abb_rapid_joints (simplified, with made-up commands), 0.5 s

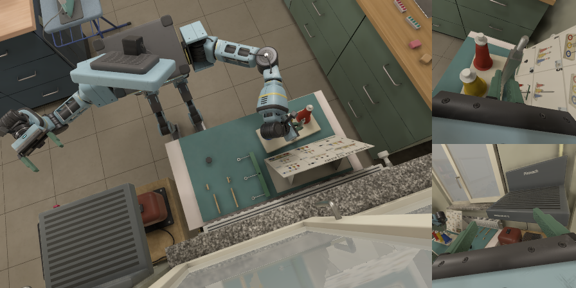R joints 41 65 53 121 -78 70 0, 416 -441 1218, 88 47 -7, 47 -88 -2, 110. L joints 137 52 -112 80 -125 106 115, 577 555 947, -4 78 -63, 100 6 1, 12. Torso joints 334. Base. Camera 858 123 2037, -30 4 -95, 35 94 -7
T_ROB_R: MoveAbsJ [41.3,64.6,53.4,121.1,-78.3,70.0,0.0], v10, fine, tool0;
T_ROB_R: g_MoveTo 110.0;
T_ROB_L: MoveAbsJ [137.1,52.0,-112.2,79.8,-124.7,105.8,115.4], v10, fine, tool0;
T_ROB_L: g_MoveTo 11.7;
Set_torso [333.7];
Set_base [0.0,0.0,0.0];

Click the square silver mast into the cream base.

T_ROB_R: MoveAbsJ [41.3,64.7,53.4,121.0,-78.3,70.0,0.0], v10, fine, tool0;
T_ROB_L: MoveAbsJ [137.3,52.2,-111.9,80.1,-124.8,106.1,115.3], v10, fine, tool0;
T_ROB_L: g_MoveTo 0.0;
Set_base [0.1,-0.1,0.0];
